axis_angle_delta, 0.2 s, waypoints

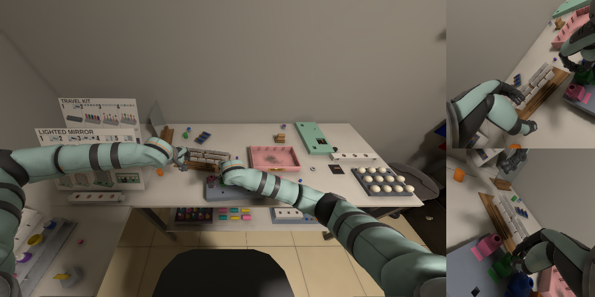R 459 1 101, 5 0 -100, 97 22 5, 5, tips 12 31 105, 20 48 105, 5 48 105. L 461 159 182, 0 0 -100, -98 18 0, 43, tips 13 -11 105, 20 -67 106, 6 -67 105. Base. Head 0 45. Camera 95 1 672, 68 0 -74, 0 -100 0

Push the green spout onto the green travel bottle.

right position: -0.1 0.0 0.7; rotation: 0.77 0.48 -0.43 0.1; gripper: 0.0; thumb: 0.1 0.8 -0.2; index: 0.0 -0.3 0.0; middle: 0.0 -0.4 -0.1
left position: -0.1 0.0 0.0; rotation: 0.84 -0.52 -0.17 0.1; gripper: 4.4; thumb: 0.0 0.0 0.0; index: 0.0 -0.1 0.0; middle: 0.0 0.0 0.0
base: 0.0 0.0 0.0
